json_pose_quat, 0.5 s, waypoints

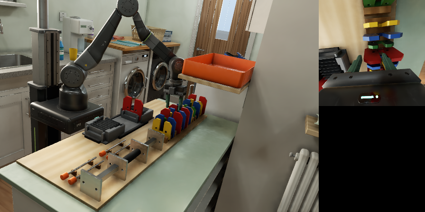R 530 244 117, 8 0 -100, 100 -1 8, 60. Base. Camera 1011 -914 573, -41 84 -35, 87 48 14
{"arm": {"position": [0.530, 0.244, 0.117], "rotation": [0.029, 0.708, 0.705, 0.027], "gripper": 0.060}, "base": [0.000, 0.000, 0.000]}

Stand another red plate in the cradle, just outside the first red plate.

{"arm": {"position": [0.523, 0.245, 0.111], "rotation": [0.030, 0.708, 0.705, 0.029], "gripper": 0.039}}
